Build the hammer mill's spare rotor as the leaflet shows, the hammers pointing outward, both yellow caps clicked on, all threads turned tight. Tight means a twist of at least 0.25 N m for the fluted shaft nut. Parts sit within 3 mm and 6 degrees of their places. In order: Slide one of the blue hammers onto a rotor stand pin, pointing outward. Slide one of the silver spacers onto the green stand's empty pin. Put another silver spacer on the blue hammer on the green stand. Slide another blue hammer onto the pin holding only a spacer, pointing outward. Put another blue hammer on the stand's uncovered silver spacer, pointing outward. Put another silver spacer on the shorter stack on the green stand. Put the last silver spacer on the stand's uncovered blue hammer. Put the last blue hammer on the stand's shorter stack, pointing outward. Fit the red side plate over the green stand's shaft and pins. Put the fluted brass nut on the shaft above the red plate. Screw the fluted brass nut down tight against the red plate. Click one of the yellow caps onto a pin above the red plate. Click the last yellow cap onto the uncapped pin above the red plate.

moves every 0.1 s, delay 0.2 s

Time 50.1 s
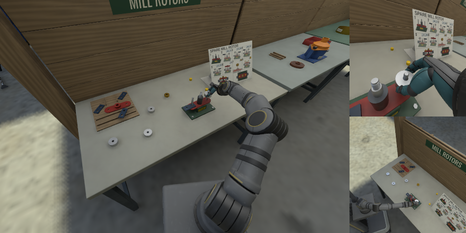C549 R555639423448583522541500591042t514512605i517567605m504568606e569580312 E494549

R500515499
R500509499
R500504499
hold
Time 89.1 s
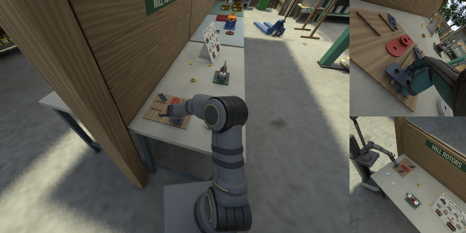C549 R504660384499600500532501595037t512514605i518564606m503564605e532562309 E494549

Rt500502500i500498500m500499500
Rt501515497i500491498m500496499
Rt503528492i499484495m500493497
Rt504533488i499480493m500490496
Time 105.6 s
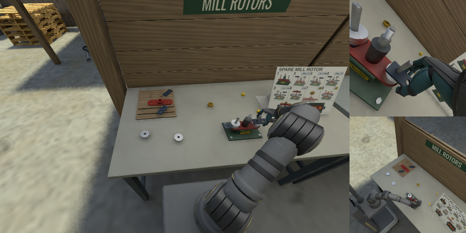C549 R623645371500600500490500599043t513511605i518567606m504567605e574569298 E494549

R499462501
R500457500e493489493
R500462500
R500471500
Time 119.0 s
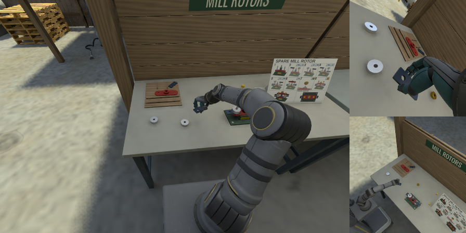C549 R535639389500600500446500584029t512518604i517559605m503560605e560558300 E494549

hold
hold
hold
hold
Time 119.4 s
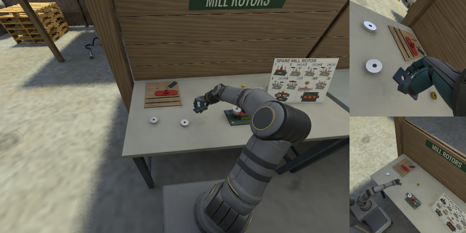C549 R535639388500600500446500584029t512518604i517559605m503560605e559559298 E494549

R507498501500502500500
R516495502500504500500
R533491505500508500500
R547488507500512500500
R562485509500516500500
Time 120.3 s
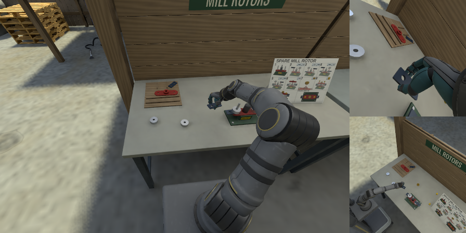C549 R558634392499600499465500594029t512518604i517559605m503560605e562559296 E494549

R561488505500516500500
R546494503500512500500
R531499502500508499500
R516502501
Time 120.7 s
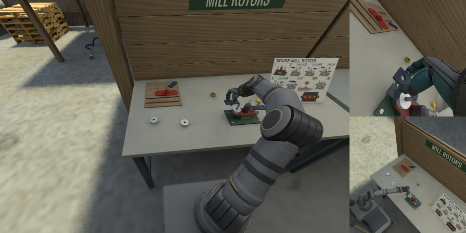C549 R581629394499600499484500599029t512518604i517559605m503560605e565561296 E494549

R506503501
hold
hold
hold
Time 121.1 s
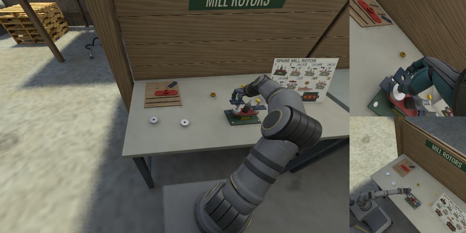C549 R587629394499600499489501599029t512518604i517559605m503560605e567563297 E494549

hold
R500500500500500499500
R500501500501501497500
R499503500501501496500
R499504500501501496500
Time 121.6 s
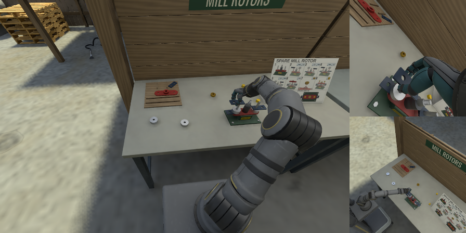C549 R587630394500600499489501599029t512518604i517559605m503560605e567563297 E494549

R499506500
R500506501
R500506500
R500506500
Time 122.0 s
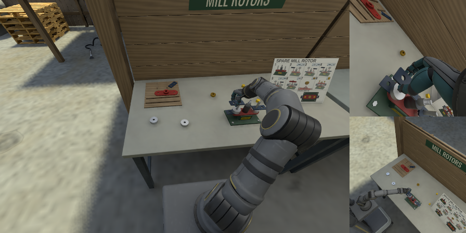C549 R587631394504600501490500599029t512518604i517559605m503560605e566562297 E494549

R500505500
R500505500
hold
R500502500
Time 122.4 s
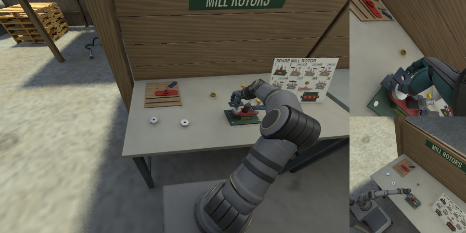C549 R587634394504600501490500599029t512518604i517559605m503560605e566562298 E494549

hold
hold
hold
R500502500
R500505500
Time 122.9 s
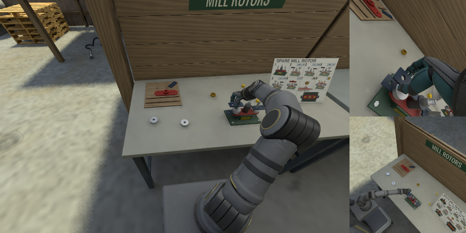C549 R587635394504600501490500599029t512518604i517559605m503560605e567563298 E494549

R500510500
R500513500
R500516500
R500517500
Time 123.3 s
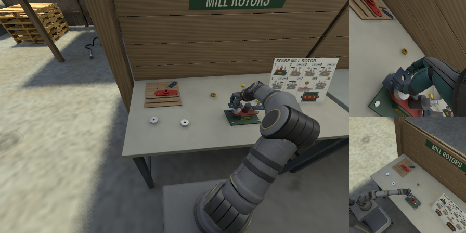C549 R587637394504600501490500599029t512518604i517559605m503560605e567563298 E494549

R500515500
R500512500
R500507500
hold
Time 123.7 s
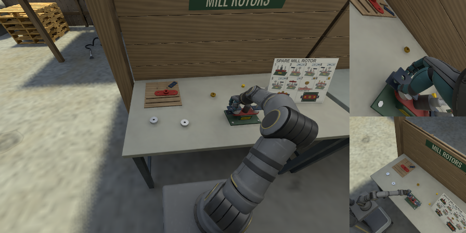C549 R587642394504600500490500599029t512518604i517559605m503560605e568565299 E494549

R500501500
hold
hold
Rt502517496i500489497m500495498
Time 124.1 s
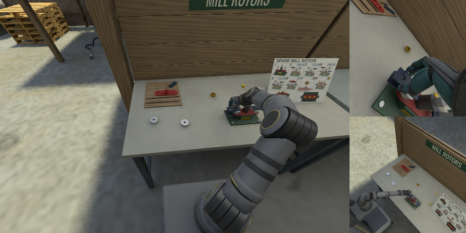C549 R587644394504600501490500599029t512518604i517559605m503560605e569566300 E494549

Rt501500500i500499500m500499500
Rt500499500i500501500m500501500
Rt500499500i500502500m500502500
Rt500499500i500502500m500502500
Rt500498500i500503500m500503500
Rt501494500i500506500m500506500
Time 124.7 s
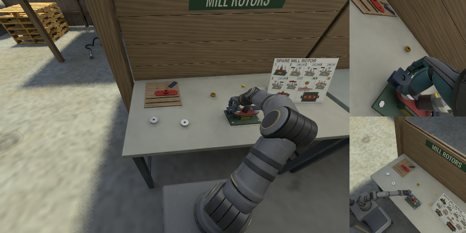C549 R587644394504600501490500599033t512515604i517561606m503561605e569566300 E494549

Rt501496500i500505500m500504500
Rt501498500
hold
Rt500501500i501500500m501500500
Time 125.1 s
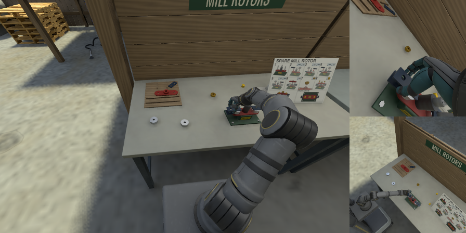C549 R587644394504600501490500599042t512511605i517566606m503566605e569566300 E494549

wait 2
R500496500t500495500i500505500m500506500
R499492500t500491500i500509500m500510500
R495487500500499502500
R488484500500499504500m500505500
R475487498499498508500
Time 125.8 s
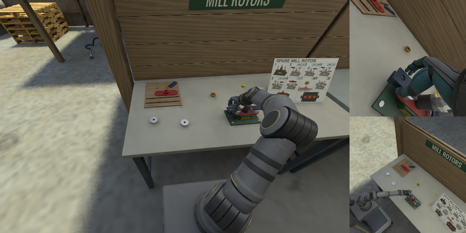C549 R587643394504600501490500599050t512508605i518571606m504571605e568565300 E494549

R460494496498497513500
R445503493497495518500
R435509492497494521500
R430513491496494523500
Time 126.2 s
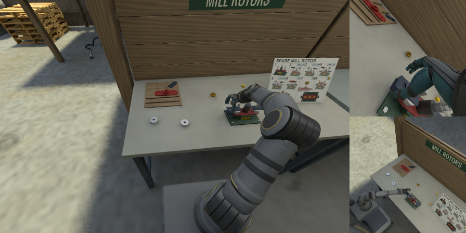C549 R579639394496600500488500599060t513503605i518575606m504576605e567563298 E494549

R428515490496494524500
R427516488495494524500
R429516487495494524500
R434516487495494522500
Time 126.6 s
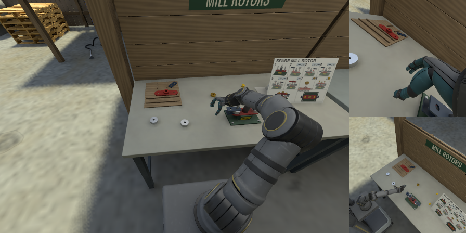C549 R556642390471596495481500598060t513503605i518575606m504576605e569564298 E494549

R442516488495495519500
R455514491496496514500
R469512493498497509500
R482509496499498505500
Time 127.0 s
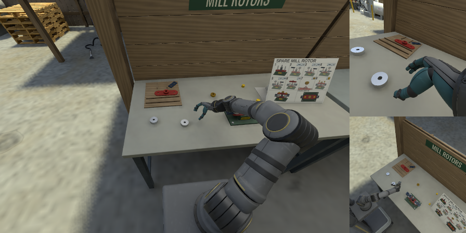C549 R532648386448584486474500597060t513503605i518575606m504576605e573569301 E494549

R492506498
hold
hold
R500500500
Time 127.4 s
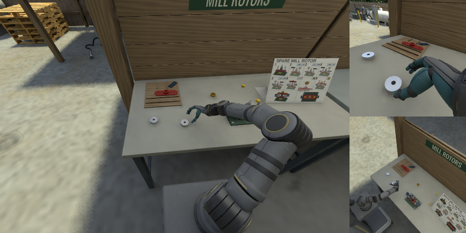C549 R523651384442580483472500596060t513503605i518575606m504576605e575573303 E494549

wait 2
R498502500
R496506499
R491511498
R488515497500501500500
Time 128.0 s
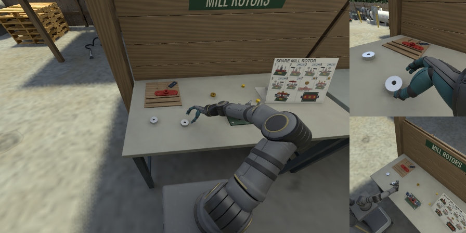C549 R523652384442580483472500596060t513503605i518575606m504576605e575574303 E494549

R487517497
R488517497
R489515497
R490513498
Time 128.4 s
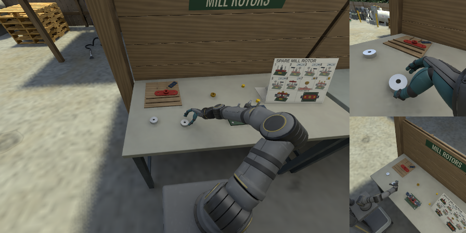C549 R519657383442579483472500596060t513503605i518575606m504576605e575576305 E494549

R492510498
R495506499
R498503499
hold
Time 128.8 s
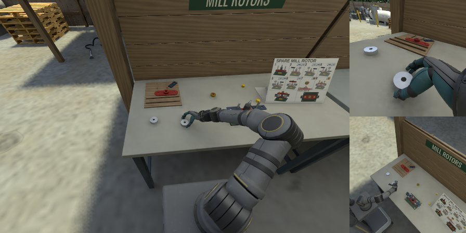C549 R516661382442580483472500596060t513503605i518575606m504576605e576579306 E494549

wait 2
Rt500505500i500496500m500495500
hold
Rt500505500i500496500
Rt500505500i500496500m500495500
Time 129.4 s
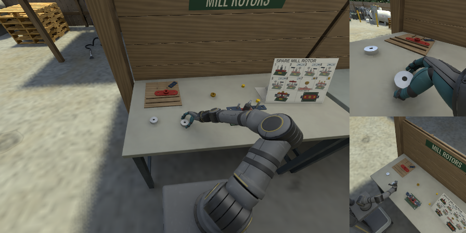C549 R515662382442580484473500596059t513503605i518575606m504576605e576579307 E494549

Rt500504500i500496500m500495500
Rt500504500i500496500m500495500
Rt500499500i500495500m500495500
Rt500501500i500499500m500499500
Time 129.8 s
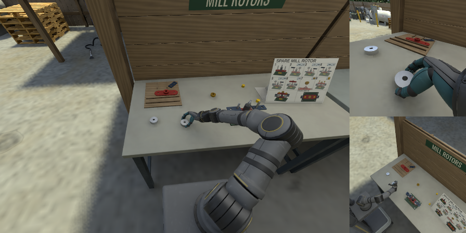C549 R516662382442580484473500596048t513509605i518570606m504570605e576579307 E494549

Rt501514498i499492499m500496499
Rt502529494i499485497m500493498
Rt503537490i499478495m500489497
Rt503535490m500488497
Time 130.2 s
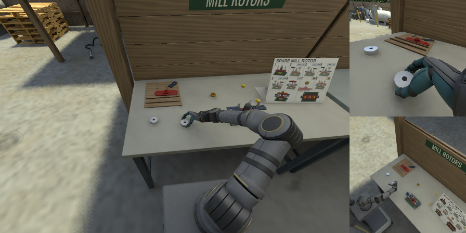C549 R516662382442580484473500596046t513509604i518567606m504568605e576579307 E494549

Rt503536489i500476494m500486497
hold
hold
Rt503529493i499481496m500489498
Rt502526494i498483497m500490498
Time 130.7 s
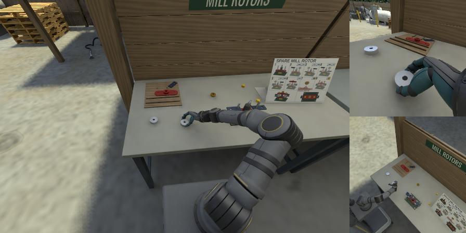C549 R516662382442580484473500596043t512512604i519567605m504567605e576579307 E494549

hold
R500498500
R500493500
R500484500
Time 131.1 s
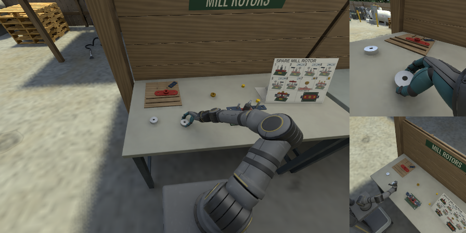C549 R516662382442580484473500596043t513511605i518567605m503567605e576579307 E494549

R501473500
R505463502500501500500
R512455503500503500500t502528493i500481496
R526453507500508500500t503531491i500479495m501488497
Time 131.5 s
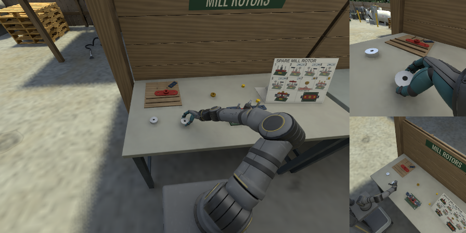C549 R516657381442580484473500596043t512512605i517567605m503567605e575576305 E494549

R542454510500513500500t503534490i500477495m501487497
R556459512500517500500t503536489i499476494m501486497
R565463514500519500500i499476494
R571468514500521500500
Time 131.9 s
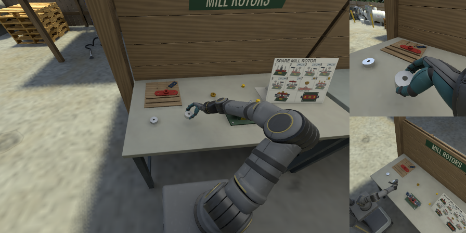C549 R523642384441580488480500598043t513512604i518567605m504567605e572566298 E494549

R574472514499522501500
R576476513499522501500
R577479513500523500500
R578481512500523500500
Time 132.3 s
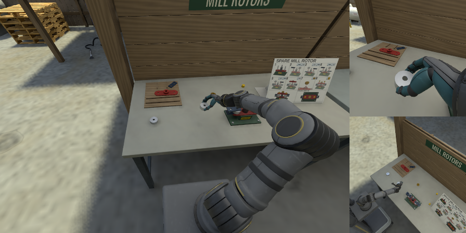C549 R546631389440580502504500600043t512512605i518566605m504567606e571561291 E494549

R579483511500523500500
R580486509500523500500
R580489508500523500500
R580492506500523499500
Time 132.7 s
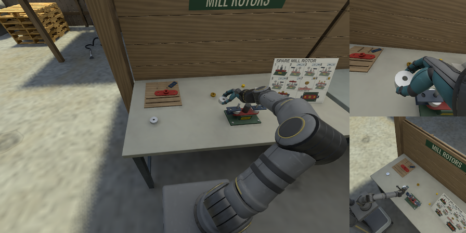C549 R573624393442579518530501595043t512511605i518566605m504567606e572561290 E494549

R579495506500523500500
R577500505500522500500
R573507503500521500500
R561512502500518499500
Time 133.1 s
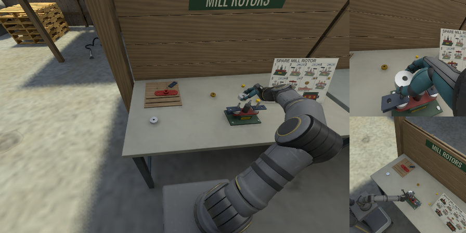C549 R600621396448579533555501584043t512511605i518566605m504567606e575565292 E494549

R545516501500514499500
R528515501
R514511501500504500500
R505506501
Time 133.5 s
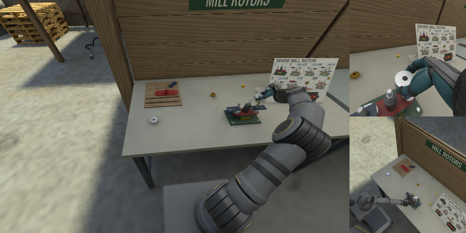C549 R622624397457579543571501570043t512511605i518566605m504567606e579572297 E494549

R500503501
hold
hold
hold
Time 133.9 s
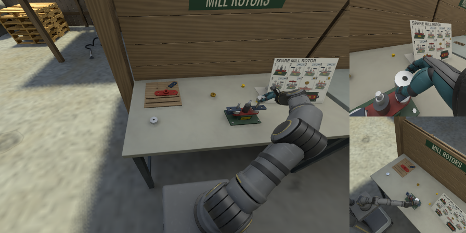C549 R626627398458579544574501567043t512511605i518566605m504567606e580575298 E494549

hold
R499500500499500498500
R499502500498500498500
R499503501498500498500t505536488
R499505501
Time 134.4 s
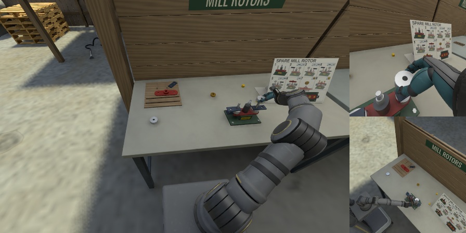C549 R626627398459580544574501567043t512511605i518566605m504567606e580574298 E494549

R500506500
R500506500
R500506500
R500507500
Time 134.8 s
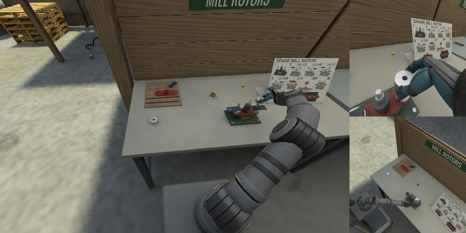C549 R626629398460581543574501567042t514512605i518567605m504567605e579575299 E494549

R500508500
R500499500t500536488
hold
hold
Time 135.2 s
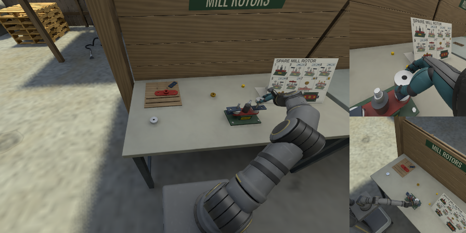C549 R626631398460581543574501567042t515512604i518567605m504567605e580575299 E494549

hold
hold
hold
R500500500
R500502500
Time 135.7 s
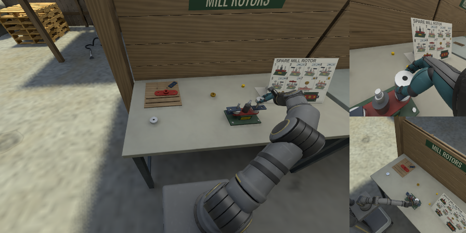C549 R626629398460581543574501567043t512512604i518567605m504567606e580575299 E494549

R500503500
R500504500500500499500
R500503500
hold
hold
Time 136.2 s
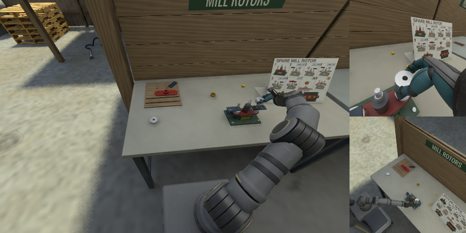C549 R626630398460581543574501567043t512512604i518567605m504567606e580575299 E494549

hold
R499502500
R499506500
R499512500
R500516500
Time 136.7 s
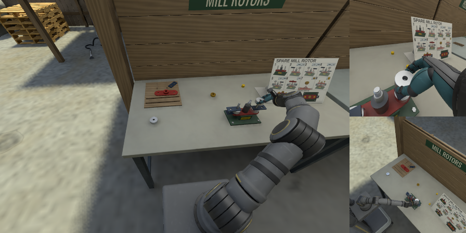C549 R626631398461581543574500567043t512512604i518567605m504567606e580575298 E494549

R500519500
R500520500
R500516500
R500512500
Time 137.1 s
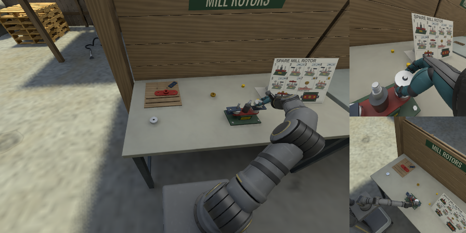C549 R626636398461581543574500567043t512512604i518567605m504567606e581577299 E494549

R499506500
R499503500
hold
hold
